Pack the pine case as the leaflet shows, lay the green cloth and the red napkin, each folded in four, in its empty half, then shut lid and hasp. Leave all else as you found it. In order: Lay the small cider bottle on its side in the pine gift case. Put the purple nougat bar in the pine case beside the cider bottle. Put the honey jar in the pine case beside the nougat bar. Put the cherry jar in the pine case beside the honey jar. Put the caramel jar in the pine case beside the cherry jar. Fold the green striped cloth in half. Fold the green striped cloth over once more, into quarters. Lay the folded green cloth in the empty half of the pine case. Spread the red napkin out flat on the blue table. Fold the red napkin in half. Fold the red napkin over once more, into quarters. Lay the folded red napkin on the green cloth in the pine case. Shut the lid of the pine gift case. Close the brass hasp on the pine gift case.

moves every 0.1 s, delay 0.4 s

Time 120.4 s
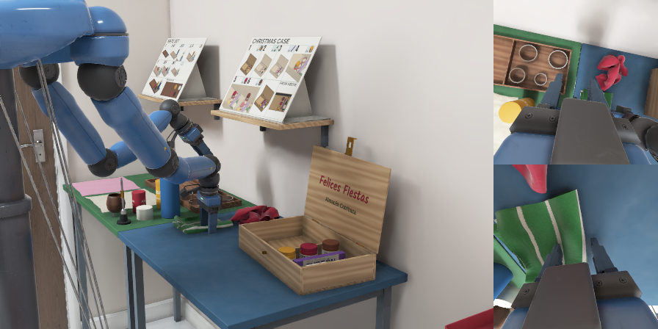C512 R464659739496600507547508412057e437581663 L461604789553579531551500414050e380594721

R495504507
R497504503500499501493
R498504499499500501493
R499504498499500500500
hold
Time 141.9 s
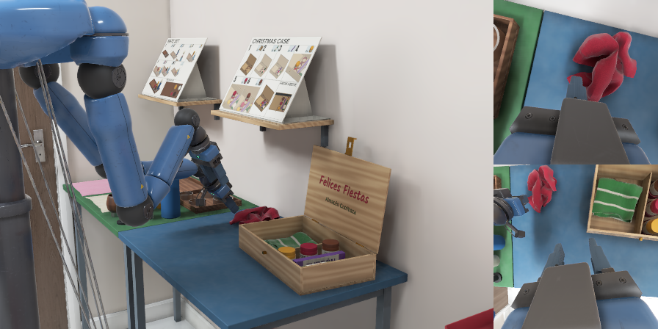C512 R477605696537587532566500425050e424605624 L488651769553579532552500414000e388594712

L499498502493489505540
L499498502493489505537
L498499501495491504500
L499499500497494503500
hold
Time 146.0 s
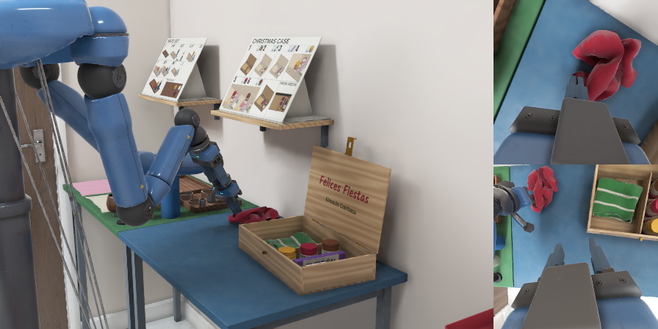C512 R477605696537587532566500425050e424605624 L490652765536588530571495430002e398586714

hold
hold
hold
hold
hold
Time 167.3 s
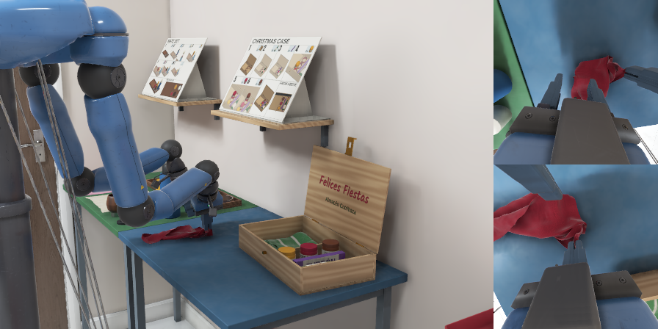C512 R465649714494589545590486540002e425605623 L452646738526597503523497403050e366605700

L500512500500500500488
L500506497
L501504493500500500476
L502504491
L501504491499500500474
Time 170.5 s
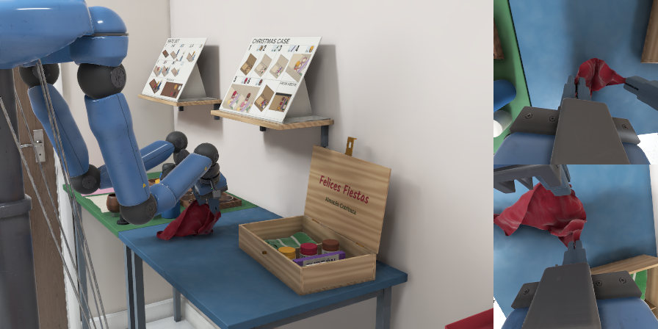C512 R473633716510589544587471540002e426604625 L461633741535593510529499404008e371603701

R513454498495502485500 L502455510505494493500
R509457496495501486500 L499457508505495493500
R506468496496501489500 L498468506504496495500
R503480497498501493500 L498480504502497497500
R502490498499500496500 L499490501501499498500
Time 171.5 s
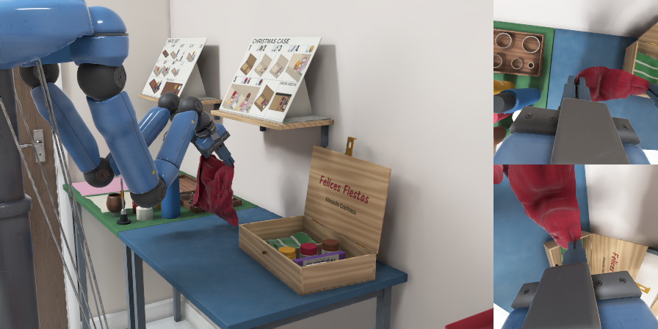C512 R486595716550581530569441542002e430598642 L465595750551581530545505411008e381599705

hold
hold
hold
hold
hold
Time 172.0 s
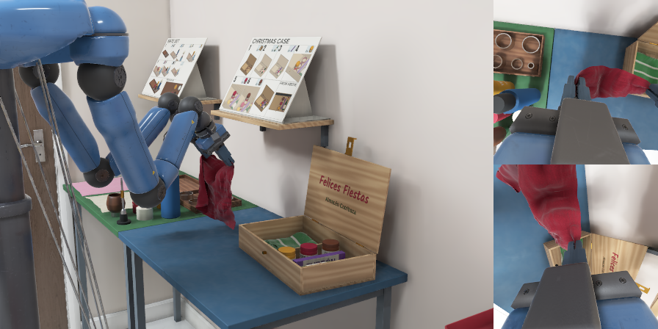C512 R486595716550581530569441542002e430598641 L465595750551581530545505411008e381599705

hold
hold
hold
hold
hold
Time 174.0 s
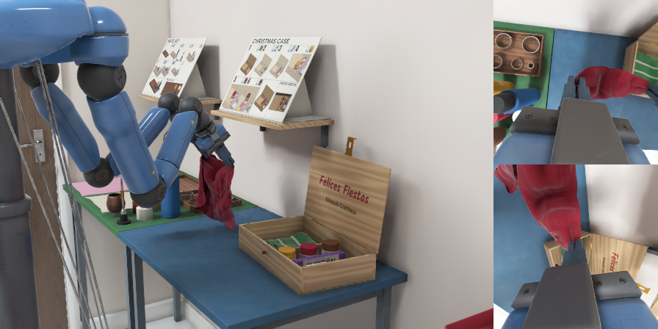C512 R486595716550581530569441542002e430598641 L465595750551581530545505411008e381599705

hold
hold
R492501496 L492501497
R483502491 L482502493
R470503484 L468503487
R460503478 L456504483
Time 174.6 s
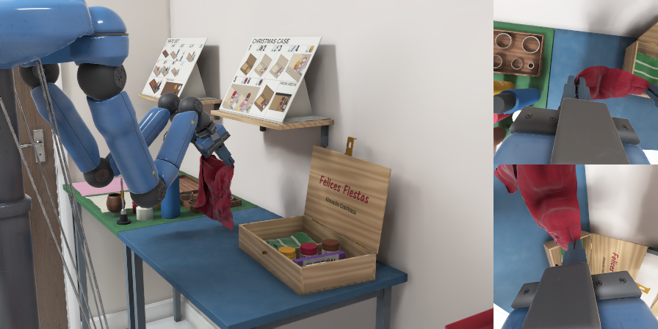C512 R486595716550581530569441542002e430598641 L465595750551581530545505411008e381599705

R454504475 L451505481
R453505474 L450506480
R454507474 L450507480
R458510476 L454510482
R472520484 L468520488
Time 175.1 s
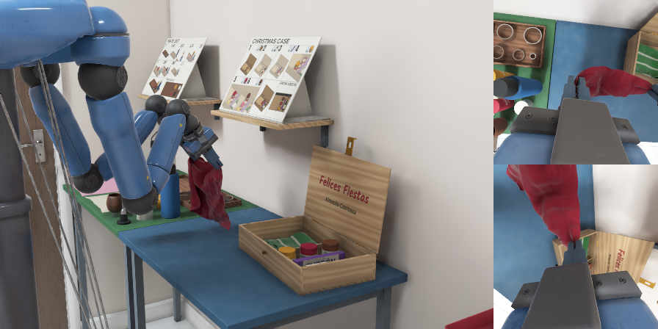C512 R474597709550581531569441542002e424602635 L452597745551581530545505411008e370603701

R489531493 L484531495
R507536504498500503500 L502536503499499503500
R520537511497500505500 L515537510498500505500
R528535516497501506500 L522536514496500506500
R530534518496500507500 L525534515496500507500
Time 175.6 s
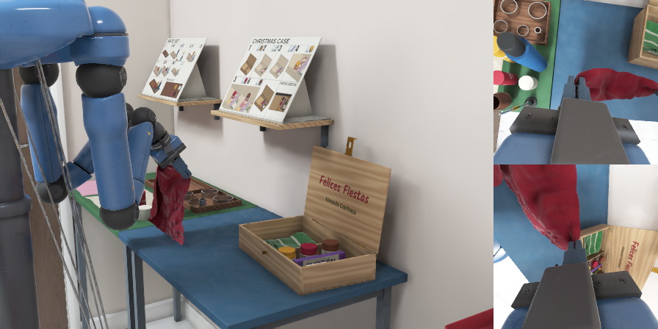C512 R451602697550581531569441542002e414606618 L428602735551581530545505411008e346608688

R530533518496500507500 L526532515496500507500
R530531518496500507500 L526531515496500506500
R529528517497500506500 L524528514497500506500
R528526516497500505500 L523526513497500505500
R527525516497499505500 L523525513497500505500
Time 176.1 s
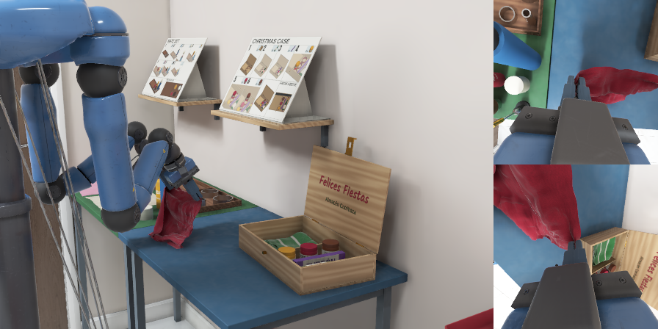C512 R462622702543586526574450545002e417606618 L435622740543587526545505411008e348608690

R526524516498499505500 L523524513497500505500
R526524516498500505500 L523523513497500505500
R527523516497500504500 L523523513497500504500
R527523516497500504500 L523523513498500504500
R525522516498500504500 L522523512498500504500
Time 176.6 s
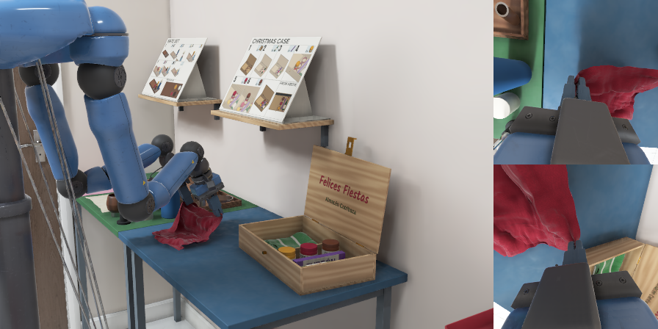C512 R477638712533592519579462548002e425603630 L449638748533592520544504410008e363606698

R520518513499500504500 L518518510498500503500
R514512508499500503500 L513512507499500502537
R507505504 L506506503499500501500
R502500501
hold
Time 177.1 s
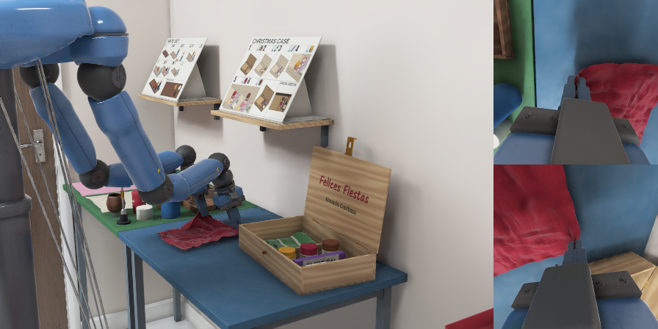C512 R492652721524596514582472550002e436595644 L462652756524596515544503410008e378600707

hold
hold
hold
hold
L501499501
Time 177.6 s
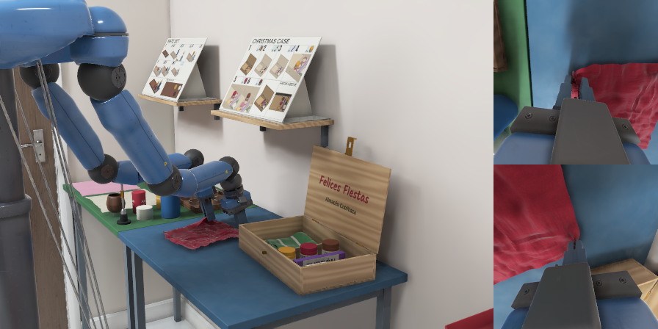C512 R496655723522597513583474550002e441591648 L465655758522597513544502410026e383597710

L503495506
L505490510500498500500
L504482508498491499500
L500475503496483498500
L498471498495478497500
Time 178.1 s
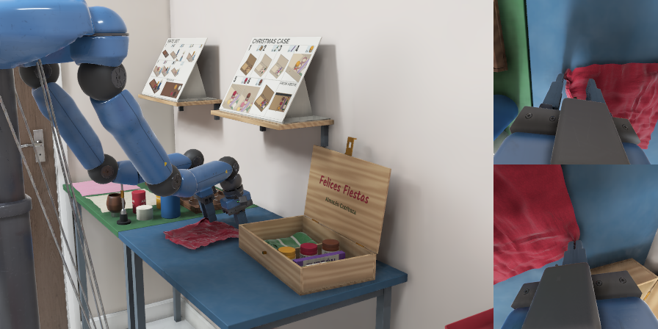C512 R496655723522597513583474550002e440591648 L465655758522597513544502410045e384596710

L497471495495477497500
L497477496496482498500
L498486498497488499500
L500494499
hold
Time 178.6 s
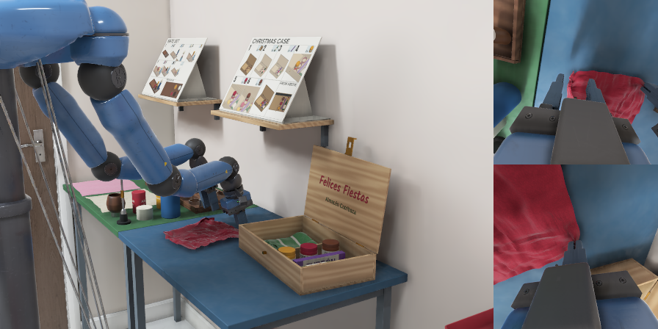C512 R496655723522597513583474550002e440591648 L466645760522597513563496422045e385595712

hold
hold
hold
hold
hold
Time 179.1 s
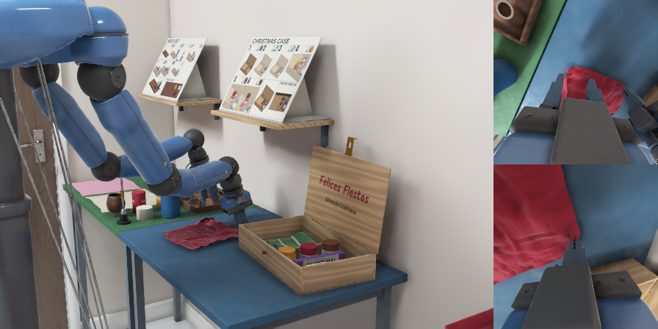C512 R496655723522597513583474550002e440591648 L466638759522597513577492436045e385595711

L499500498500503500540
L497501494501509501540
L495502489501517503540
L494503484501524504540
L492503481502529504529
L491504480502531505500
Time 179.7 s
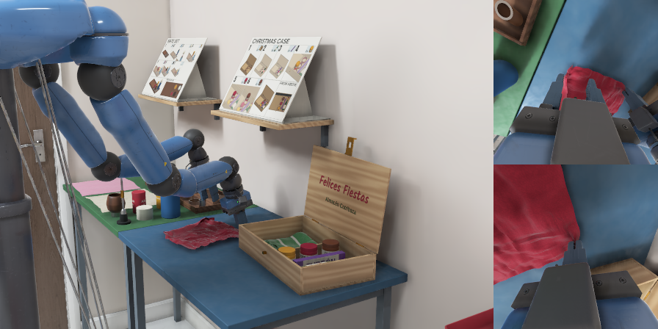C512 R496655723522597513583474550002e440591648 L466638759522597513575492435045e385596711

L491504479502532506500
L491504479502533506500
L491504479502533505500
L490504479501533505500
L490504480501533506500
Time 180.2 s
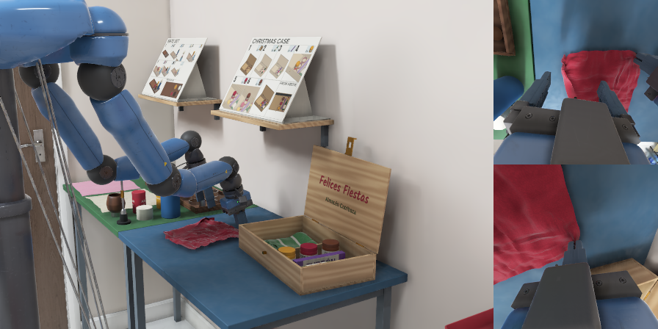C512 R496655723522597513583474550002e440591648 L462640750519598506539498408094e382598708

L490503480502533506500
L490504480502533506500
L491505481502532505500
L493509483502527504500
L495514486501521504500
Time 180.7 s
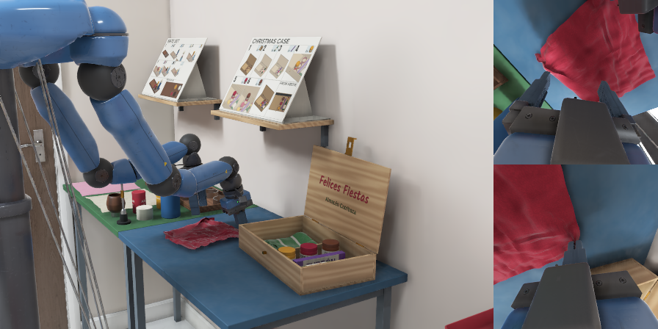C512 R496655723522597513583474550002e440591648 L457642739511599500476502403094e380599705

L499522490500512502500
L501529494500505501500
L498528500
L494522507
L487512515
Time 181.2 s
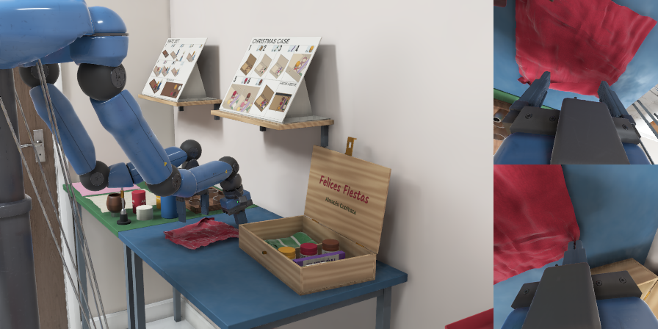C512 R496655723522597513583474550002e440591648 L453646729501600500429501429094e379601701

L481503520
L479499523
L479499523
L479500523
L479500523
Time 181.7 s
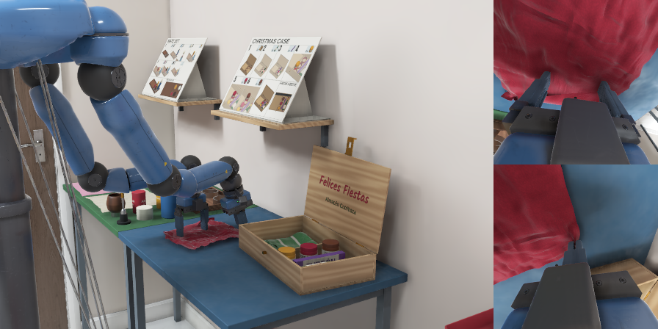C512 R496655723522597513583474550002e440591648 L450659731500600500426500432094e376602701

L479500523
L480498523
L483493519
L488486514500500500460
L502473507500501500460
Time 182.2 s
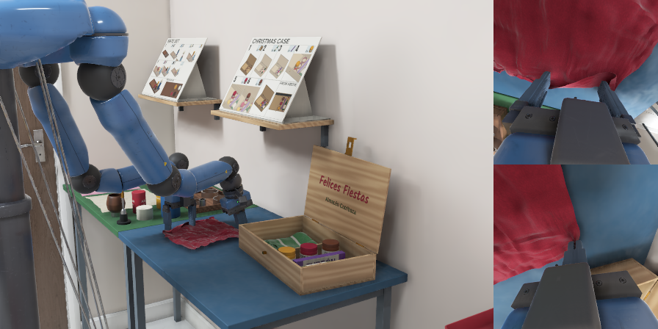C512 R496655723522597513583474550002e440591648 L438659743500600500426500432094e370603703

L519464500501503500460
L536470500501506500500
L547482504500509501460
L551488506499510500470
L548489506500509500500
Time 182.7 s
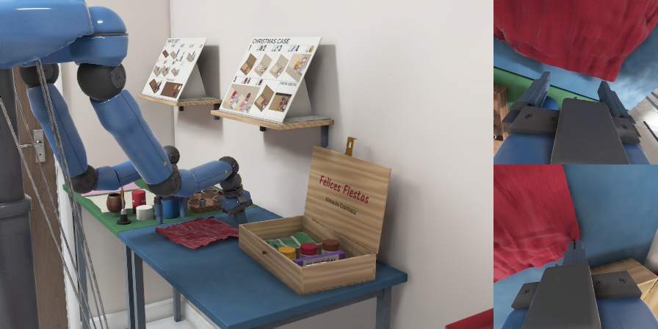C512 R495655723522597513583474550002e440591648 L432652752501600500426500433094e368603705

L536492505500507500500
L523494503500505499500
L510497501
L503498500
hold
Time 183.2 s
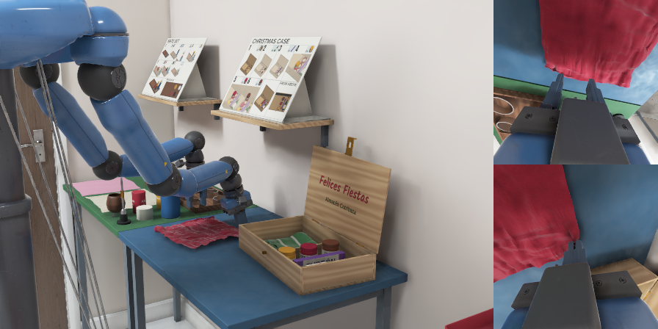C512 R496655723522597513583474550002e440591648 L456642755500600500417500445046e388593714

L500500500
hold
hold
hold
L503503501
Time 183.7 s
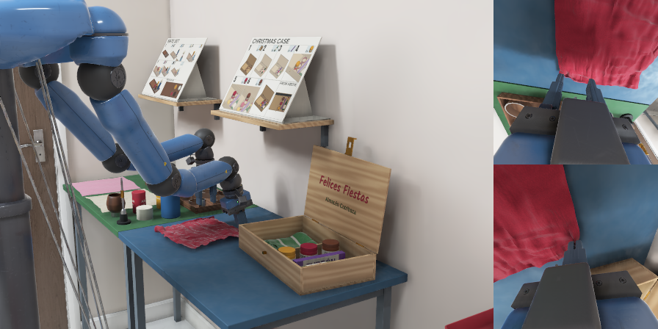C512 R496655723522597513583474550002e440591648 L462640756501600500414500449046e393589716

L508509504500499500500
L516517507500498501500
L520523509500498501500
L515527506500498500500
L506528502
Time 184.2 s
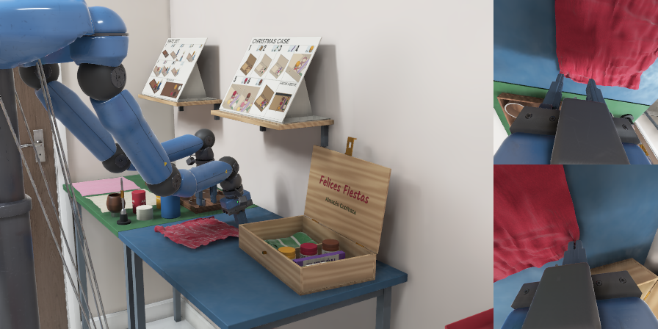C512 R496655723522597513583474550002e440591648 L463641756501600500414501449046e393589716

L500524500
L499518500
L500513500
L500509500501500500489
R500500500 L498504498
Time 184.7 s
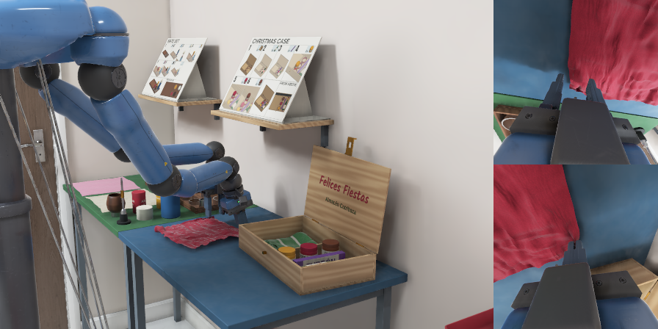C512 R496655723522597513583474550002e440591648 L470654759499600499416499446046e402581720

L494503496500500500478
L493503496
L493503496500500500468
L494503497
L494503497500500500494
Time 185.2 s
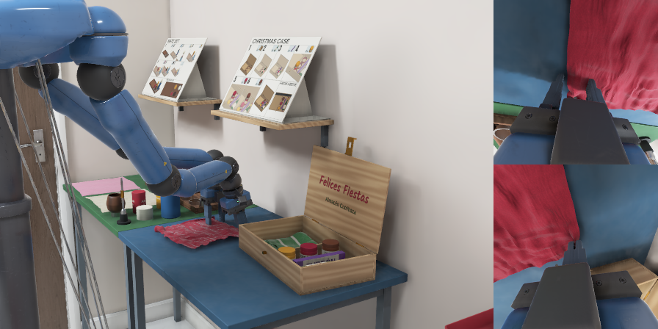C512 R495655723522597513583474550002e440591648 L469660759500600500416500446046e403580721

L496503498500500500493
hold
hold
hold
L498502499
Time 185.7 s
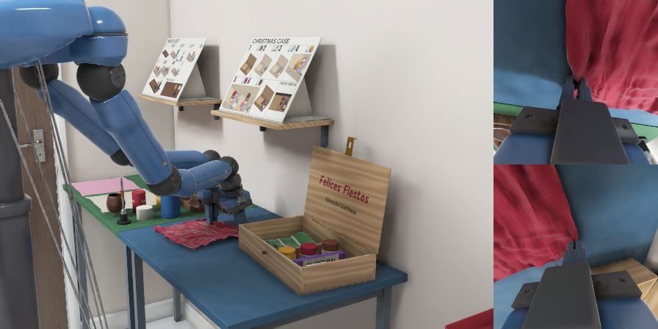C512 R495655723522597513583474550002e440591648 L467660757500600500416500446012e399584718

L497496499
L496489498
L497483498500500500495
L496483497
L497489498
hold
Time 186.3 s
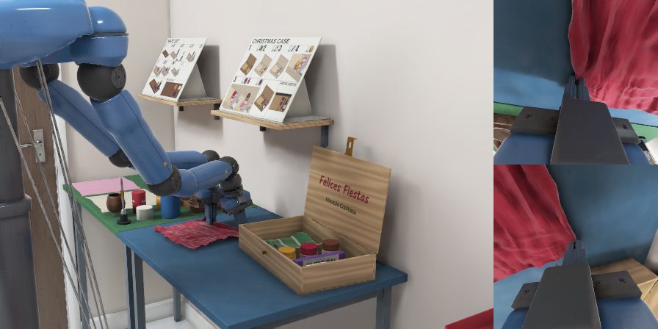C512 R496655723522597513583474550002e440591648 L466659757500600500416500446003e397586718

hold
hold
hold
hold
hold
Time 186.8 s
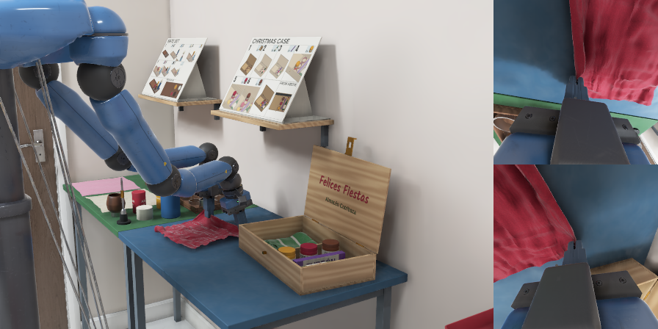C512 R495655723522597514583474550002e440591648 L464653756500600500416500446002e395588716

R495496497499499500500 L496497497501500499500
R489492493499499501500 L490494494502500498500
R479486487499498502500 L482490489502499496500
R472480482498498502500 L475486484503499494500
R468478480498498502500 L471484481504499494500
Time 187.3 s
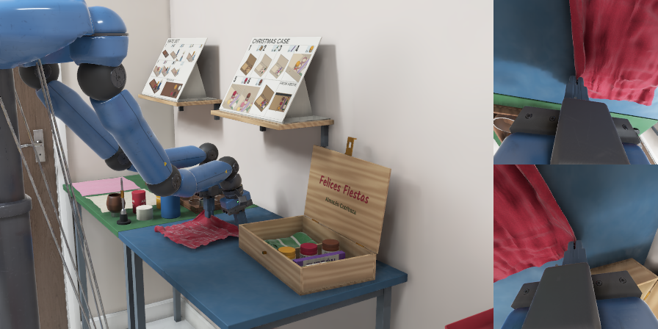C512 R495655723522597513583474550002e440591648 L464653756500600500416500446002e395588716

R466479479498497503500 L470485481504498494500
R465485478 L470490481503499495500
R466493478499498502500 L470496481503499496500
R466503479498499502500 L470502481
R467510480 L471507482
